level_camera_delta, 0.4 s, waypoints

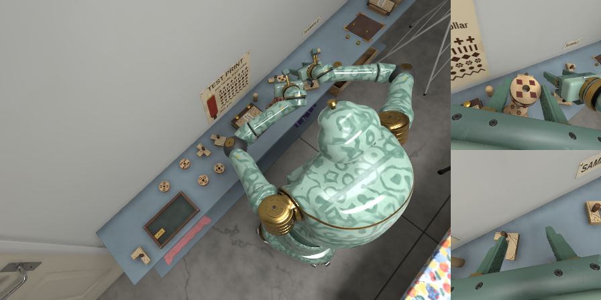R 264 1053 867, -37 61 70, 88 0 47, 67. L 168 951 721, -9 54 84, 99 0 11, 48. Base. Camera 1182, -8 92 39, 100 9 0

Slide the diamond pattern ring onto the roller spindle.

R500500500 L501534500500500500494 B500500500
